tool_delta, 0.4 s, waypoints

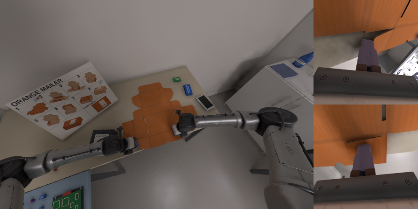R 132 659 176, -8 100 -2, 96 8 28, 0. L -121 660 103, 52 84 15, 81 -54 23, 0. Base. Head -9 60. Camera 679, 0 87 50, 100 0 0

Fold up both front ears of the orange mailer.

R499500508500500500501 L499533497499499501500 B500500500
